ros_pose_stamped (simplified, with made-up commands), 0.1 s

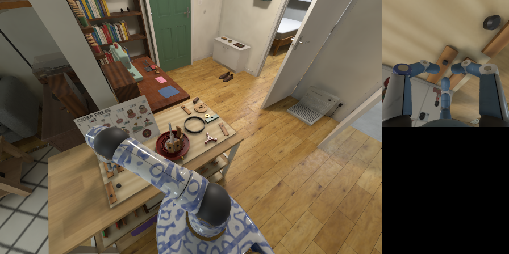R 582 262 62, 0 1 -100, -1 100 1, 25, tips 0 -21 133, 18 11 133, -18 11 133. Base. Camera 5 108 854, 55 -36 -75, -55 -83 0
pose: {position: {x: 0.5818, y: 0.2620, z: 0.0617}, orientation: {x: -0.003, y: 1.000, z: 0.004, w: 0.002}}
gripper: {position: 0.0254}
thumb: {thumb_x: 0.0000, thumb_y: -0.0208, thumb_z: 0.1326}
index: {index_x: 0.0179, index_y: 0.0106, index_z: 0.1327}
middle: {middle_x: -0.0176, middle_y: 0.0106, middle_z: 0.1327}
base: {forward: 0.0000, left: 0.0000, turn_left: 0.000}

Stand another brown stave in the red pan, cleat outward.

pose: {position: {x: 0.5821, y: 0.2618, z: 0.0441}, orientation: {x: -0.003, y: 1.000, z: 0.004, w: 0.002}}
gripper: {position: 0.0258}
thumb: {thumb_x: 0.0000, thumb_y: -0.0207, thumb_z: 0.1323}
index: {index_x: 0.0181, index_y: 0.0108, index_z: 0.1328}
middle: {middle_x: -0.0178, middle_y: 0.0108, middle_z: 0.1328}
